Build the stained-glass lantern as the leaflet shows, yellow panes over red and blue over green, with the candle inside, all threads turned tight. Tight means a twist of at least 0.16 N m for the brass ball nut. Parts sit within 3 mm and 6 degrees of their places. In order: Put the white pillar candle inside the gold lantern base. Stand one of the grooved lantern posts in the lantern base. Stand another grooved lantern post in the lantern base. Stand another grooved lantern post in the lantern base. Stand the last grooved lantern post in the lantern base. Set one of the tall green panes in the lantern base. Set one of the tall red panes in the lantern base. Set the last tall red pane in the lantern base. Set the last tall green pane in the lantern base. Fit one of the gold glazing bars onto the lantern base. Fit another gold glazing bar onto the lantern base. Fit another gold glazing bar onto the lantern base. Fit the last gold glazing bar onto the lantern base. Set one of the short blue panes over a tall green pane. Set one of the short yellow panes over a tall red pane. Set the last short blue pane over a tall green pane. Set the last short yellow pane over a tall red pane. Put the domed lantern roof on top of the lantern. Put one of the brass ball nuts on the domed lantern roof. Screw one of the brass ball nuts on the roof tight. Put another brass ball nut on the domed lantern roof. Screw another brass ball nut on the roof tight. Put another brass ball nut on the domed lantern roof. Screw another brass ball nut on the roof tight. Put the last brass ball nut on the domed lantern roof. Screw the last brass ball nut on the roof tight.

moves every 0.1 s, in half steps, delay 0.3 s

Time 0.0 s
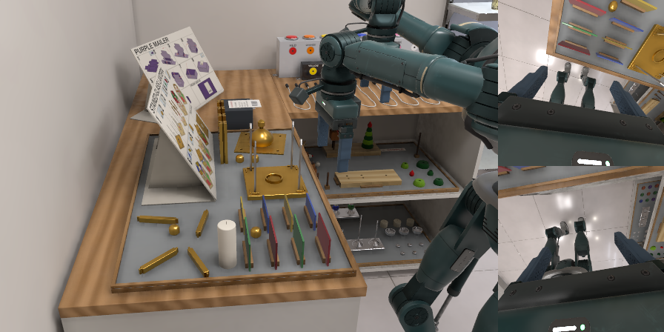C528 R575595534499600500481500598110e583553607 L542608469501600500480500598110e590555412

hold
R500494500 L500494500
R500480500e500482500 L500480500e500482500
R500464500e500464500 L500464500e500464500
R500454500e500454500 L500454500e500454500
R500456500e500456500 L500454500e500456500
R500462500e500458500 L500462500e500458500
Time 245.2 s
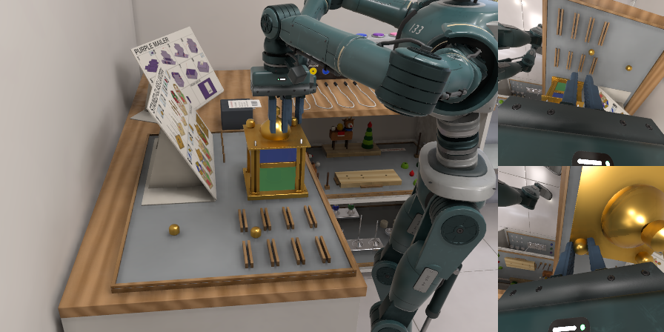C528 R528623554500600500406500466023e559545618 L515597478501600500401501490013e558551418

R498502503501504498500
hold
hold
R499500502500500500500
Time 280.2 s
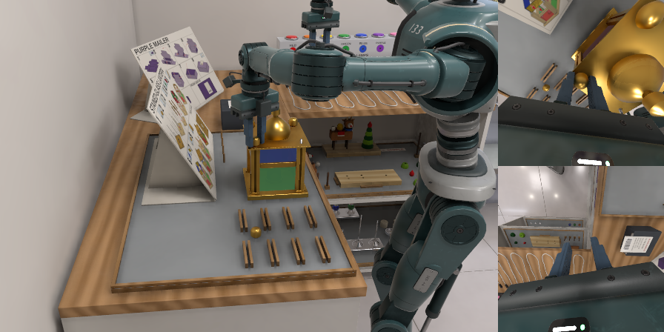C528 R555597637500600500406500465034e621552668 L503624521501600501580499561024e529558452

L503502500500392497500
L502502501500392500500
L500500500500392500500
L500500500500392500500e500490503
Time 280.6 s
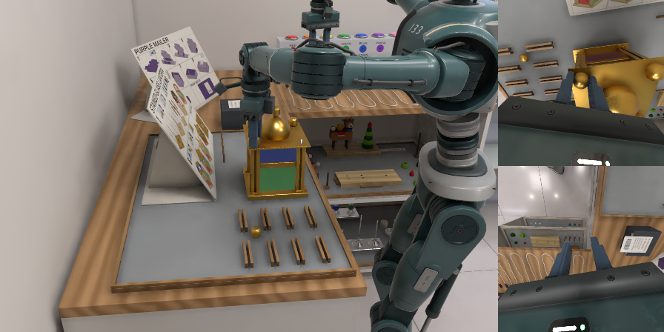C528 R555597637500600500406500465034e621551668 L504624521501600500505500600033e529557452

L498498499500392500500
L499498502502392501500
L500500500502392501500
L500502500500392500500e500492503
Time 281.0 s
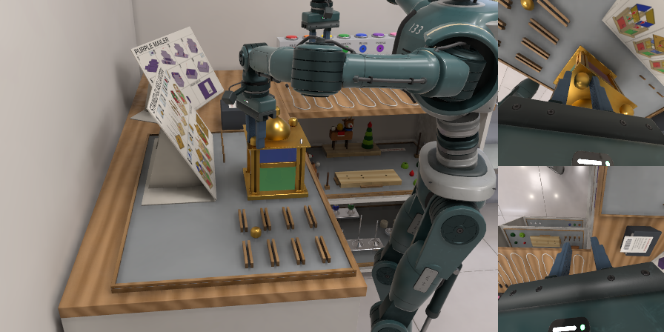C528 R555597637500600500406500465034e621551668 L503624521501600500433501574033e529556452

L500500500500392500500
L500498500500392500500
L500500500500392500500
L500502500500392500500e502488501
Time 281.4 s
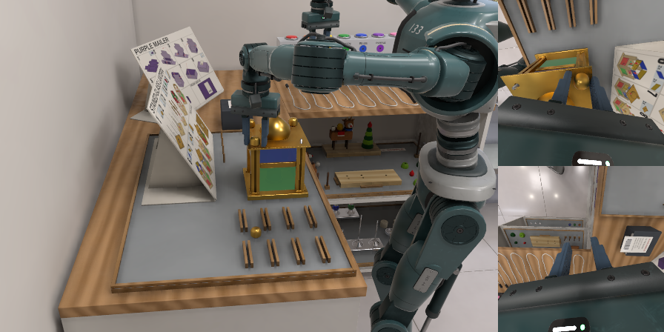C528 R555597637500600500406500465034e621552668 L503624521501600500401501514033e529555453

L500500500500392500500
L500498500502392501500
L500500500502392501500
L500500500500392500500
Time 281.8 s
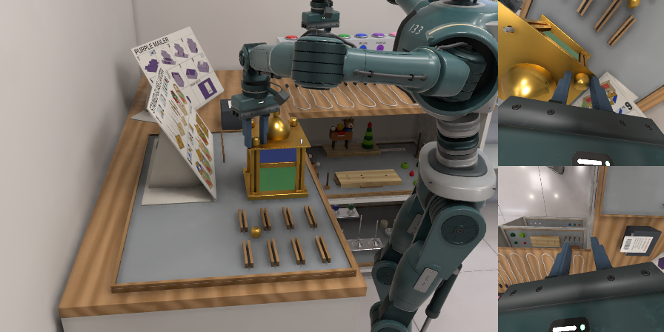C528 R555597637500600500406500465034e621552668 L503624521501600500427500432033e529553453

L500500500501392498500e502490501
L500500500501394498500
L500500500500394500500
L500500500500400500500
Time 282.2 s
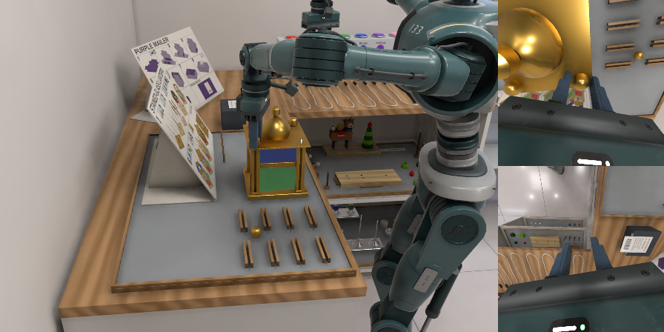C528 R555597637500600500406500465034e621552668 L503624521501600500487500401033e530552453

L500500500500436500500
L500500500500476500500
hold
L500500500500500500500
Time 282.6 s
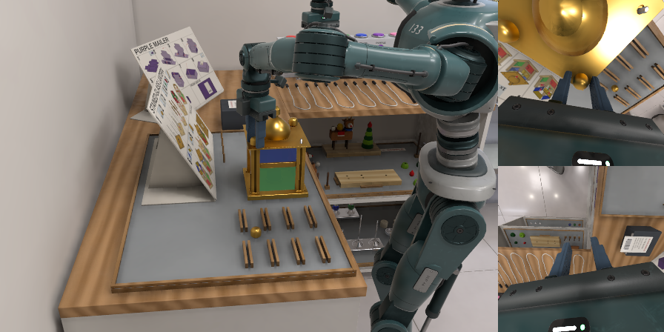C528 R555597637500600500406500465034e621552668 L503624521501600500557500418033e530551454

L500500500500508500486
L500500500500544500500e500494503
L500502500500584500500
L501500498500604500500
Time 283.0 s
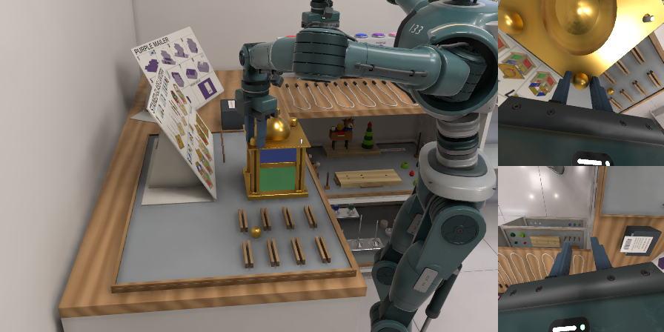C528 R555597637500600500406500465034e621552668 L503624521501600500559500419031e530551454

L500500500500606500500
L500500500499608502493
L500500500499608502504
L500500500500608500500
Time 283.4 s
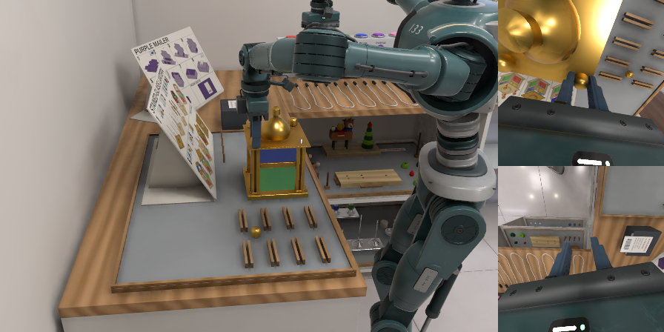C528 R555597637500600500406500465034e621552668 L503624521501600500495500400023e530552453

L500500500500608500500e500500500
L502500501499608502500
L502502501499608502500
L502500501500608500500
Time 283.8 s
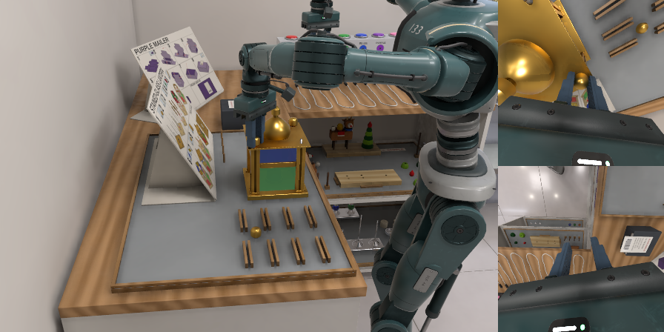C528 R555597637500600500406500465034e621552668 L503624521501600501425501433023e530553453

L502500501500608500500
L502502501500608500500
L502502501499608502500
L502502501499608502500e500500500
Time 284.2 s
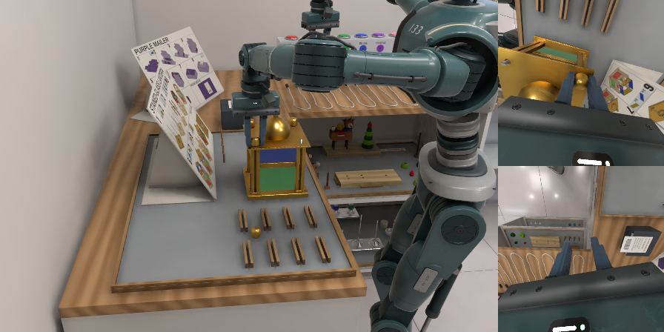C528 R555597637500600500406500465034e621552668 L503624521501600501400501496023e529554452

L502502501500610500500
L503502502500608500500
L504502501500608500500
L504502501500608500500
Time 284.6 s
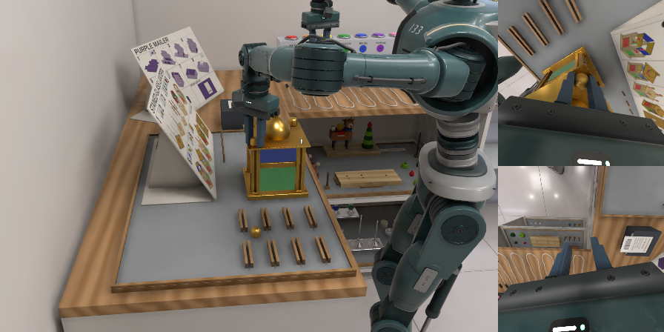C528 R555597637500600500406500465034e621552668 L503624521501600500427500568023e529556452

L503502500499610502500e499504502
L503502500499610502500
L500500500500490500500
hold
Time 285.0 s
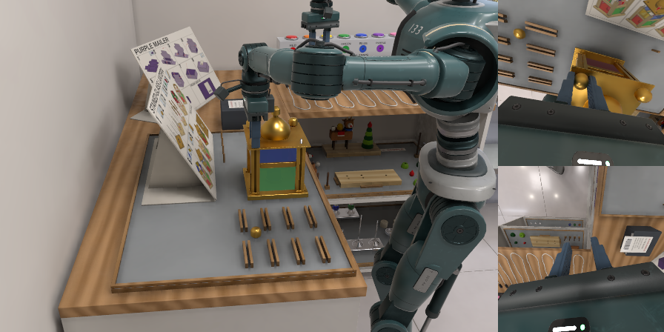C528 R555597637500600500406500465034e621551668 L503624521500600500506499600023e529558452

hold
hold
hold
L500500500500522500500
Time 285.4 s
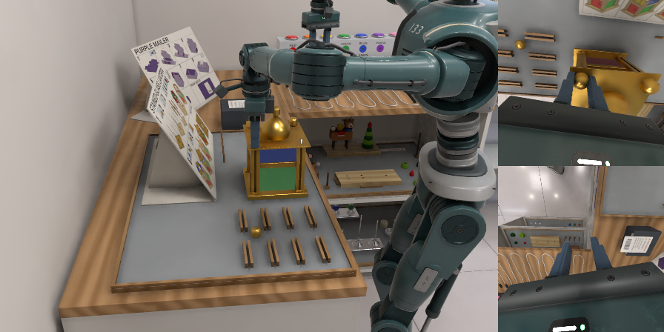C528 R555597637500600500406500465034e621551668 L503624521500600500502500600023e529558452

L500500500500542500500
L500500500500536500500
hold
hold
hold
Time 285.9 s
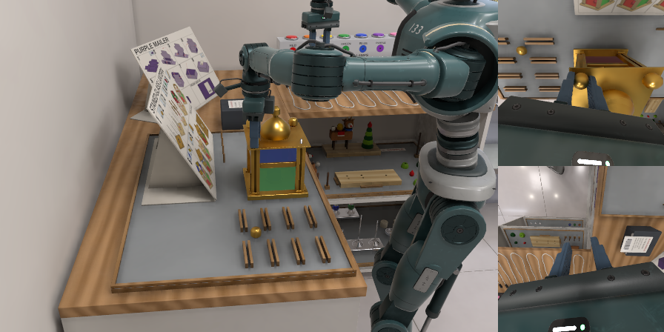C528 R555597637500600500406500465034e621551668 L503624521500600500519500598023e529558452

L500500500500502500513
hold
hold
hold
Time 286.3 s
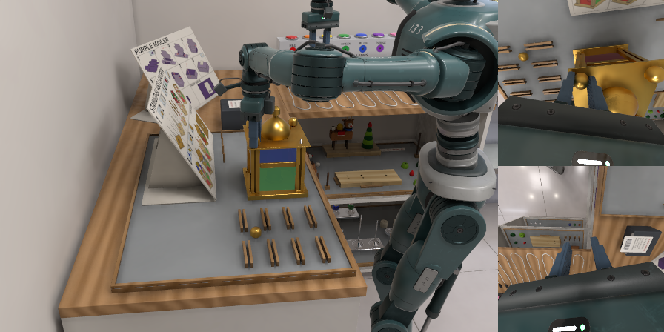C528 R555597637500600500406500465034e621551668 L503624521500600500522500598024e529558452

L500492500
L500478500
L500456497
L499434494500496500500
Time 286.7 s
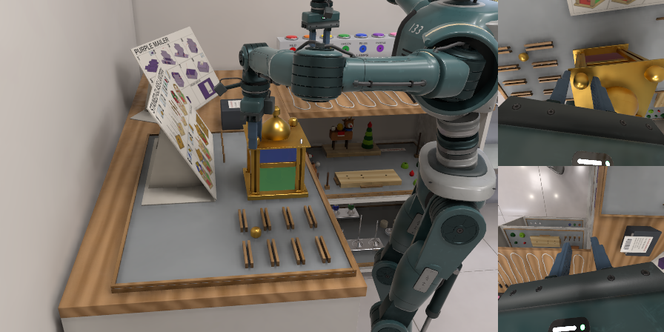C528 R555597637500600500406500465034e621551668 L503624521500600500523500597036e529558452

L499430482500484500500
L500446462500468500500e522472466
L500474439500448500500
L499498420501430498500
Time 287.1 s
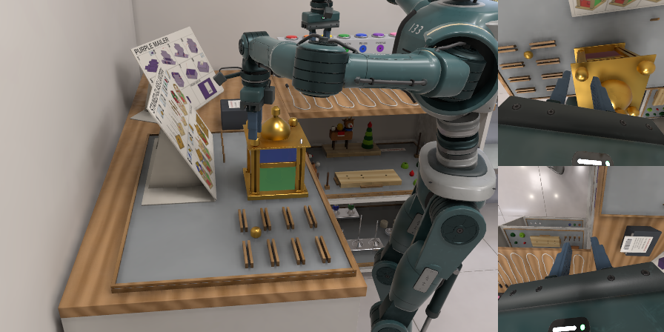C528 R555597637500600500406500465034e621551668 L503614520500600500521499598036e531554450

L501524412500418497500
L501546414498408499500
L502566420498404499500
L501580427500402500500e535530452
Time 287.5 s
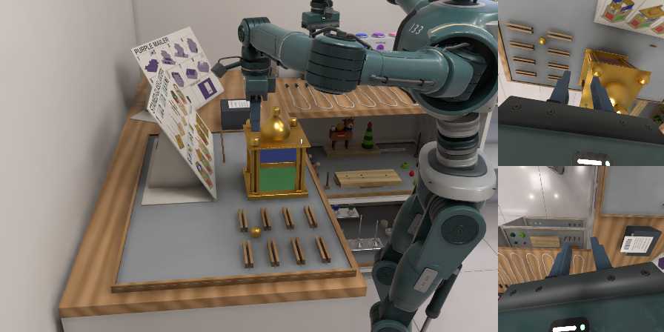C528 R555597637500600500406500465034e621552668 L503609509500600501486499599036e536552441

L502590433500402500500e531530461
L501598437500402500500e526530470
L500598444500408500500e519532479
L501594453500422500500e513532487
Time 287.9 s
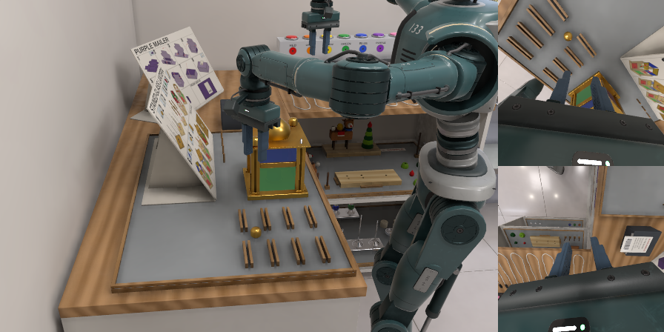C528 R555596637500600500406500465034e621551668 L503622492501600500426500567036e544558429

L502578468500446500500e506524492
L501556483500474500500e501518498
L498530496500492500500e497506500
L500512500500498500500
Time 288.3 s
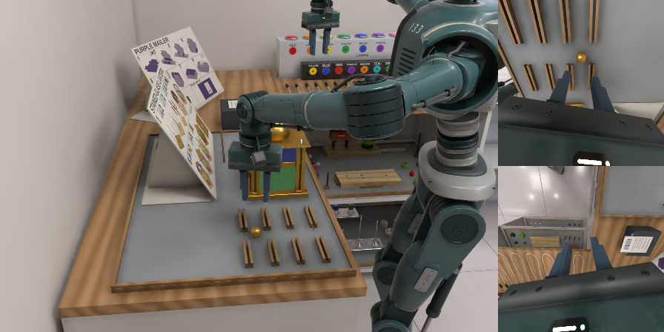C528 R555597637500600500406500465034e621551668 L504645479501600500400501503036e548566424

hold
hold
L500510500
L500524500
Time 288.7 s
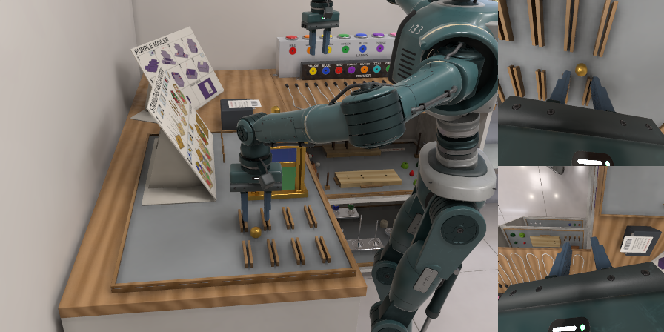C528 R555597637500600500406500465034e621552668 L504650478502600501400502495036e548567424

L500538500
L500546500
L502540501
L502530501
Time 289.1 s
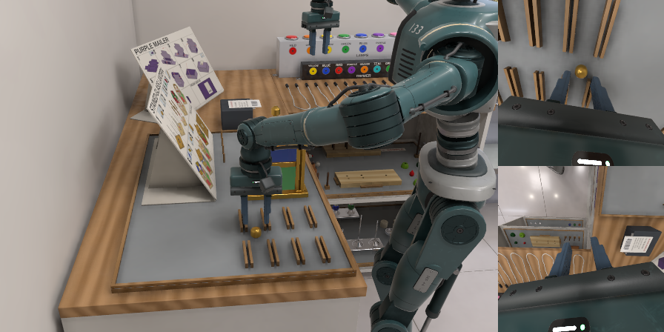C528 R555597637500600500406500465034e621551668 L504655478501600501400501495036e547569425

L500516500
hold
hold
hold
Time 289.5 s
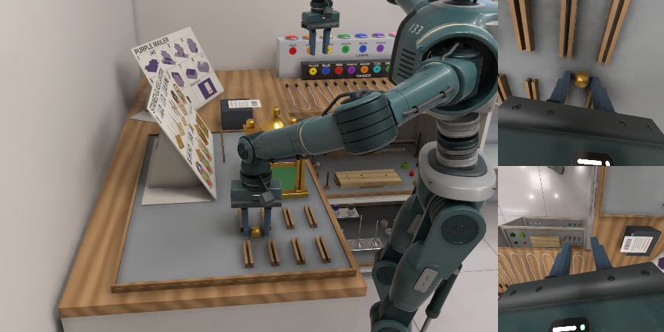C528 R555597637500600500406500465034e621551668 L504661478501600500400501495036e546571427

L500500500500500500483
hold
hold
hold
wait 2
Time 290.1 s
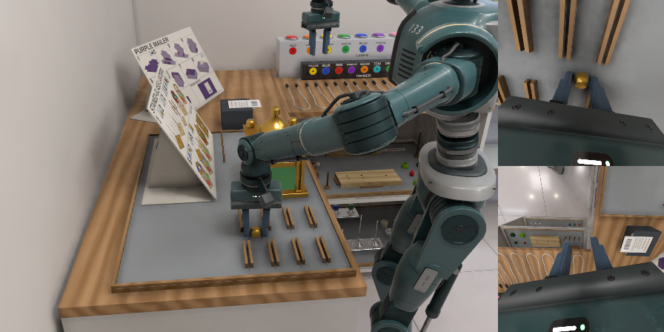C528 R555597637500600500406500465034e621551668 L504661478501600501400501495026e545571427

L500490500500500500492
L500472500
L500444500
L500414500
L500410500
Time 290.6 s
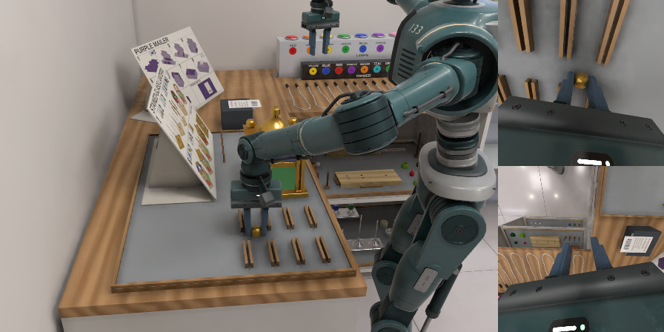C528 R555597637500600500406500465034e621552668 L504660478501600500400501495024e546571427

L500430500500500500500e513474490
L500460500
L500484500
hold
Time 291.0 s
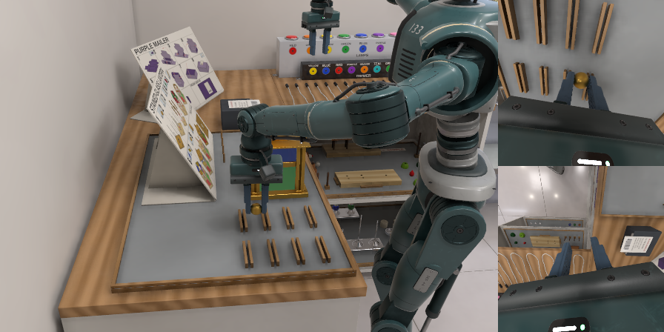C528 R555597637500600500406500465034e621552668 L504642478501600501400501496024e550565423

hold
L504494511500488500500
L513486523500474500500
L525472543500452500500
